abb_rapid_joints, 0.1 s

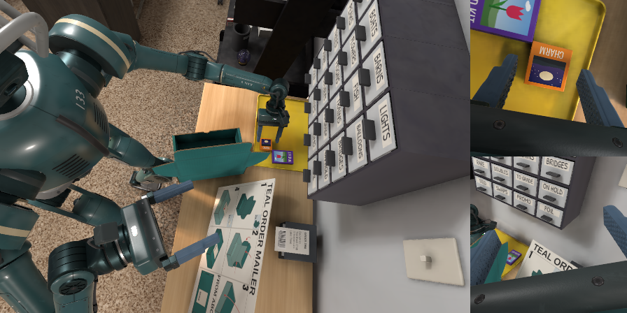R joints 50 37 -19 139 -129 67 7, 440 -86 459, 74 67 -7, 65 -67 36, 110. L joints 44 35 -26 60 -109 86 -72, 570 310 43, 13 -48 -87, -96 -28 1, 64. Torso joints 330. Base. Camera 477 -143 917, -1 36 -93, 95 29 10
T_ROB_R: MoveAbsJ [50.0,36.8,-19.2,138.6,-128.7,66.7,7.0], vmax, fine, tool0;
T_ROB_R: g_MoveTo 110.0;
T_ROB_L: MoveAbsJ [44.1,35.5,-26.2,59.9,-108.5,86.4,-72.3], vmax, fine, tool0;
T_ROB_L: g_MoveTo 63.9;
Set_torso [329.9];
Set_base [0.0,0.0,0.0];

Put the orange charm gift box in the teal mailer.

T_ROB_L: MoveAbsJ [43.7,33.9,-27.0,57.8,-109.2,84.1,-73.3], vmax, fine, tool0;
